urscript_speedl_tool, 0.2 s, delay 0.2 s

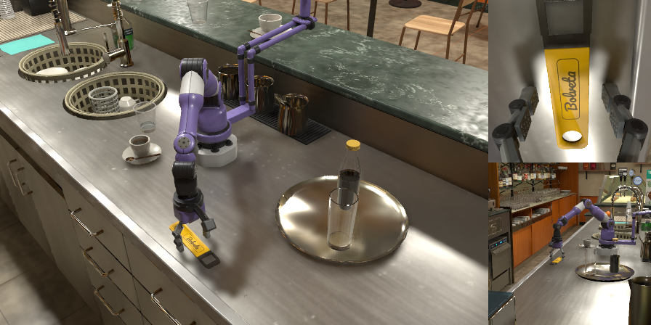R -148 807 846, 0 100 0, -80 0 -60, 62. Camera 820, -2 57 82, 100 3 0

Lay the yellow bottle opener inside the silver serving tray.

speedl(in_tool([0.000, 0.000, 0.000, 0.00, 0.00, 0.00]), a=5)
rq_move(187)
